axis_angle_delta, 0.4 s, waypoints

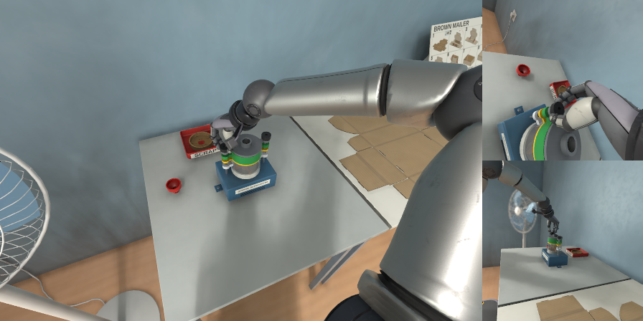R 529 -152 170, 0 0 -100, 90 45 0, 18, tips 12 24 104, 21 54 105, 6 55 105, -8 34 53. Base. Head -22 48. Camera 124 -32 580, 62 -26 -74, -38 -92 0

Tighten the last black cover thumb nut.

position: 0.0 0.0 0.1; rotation: -0.76 -0.35 -0.54 0.2; gripper: 0.3; thumb: 0.8 4.5 -2.9; index: -0.5 -2.4 -1.1; middle: -0.2 -2.4 -1.4; ring: 0.0 0.0 -0.2
base: 0.0 0.0 0.0
head: 0.1 0.0
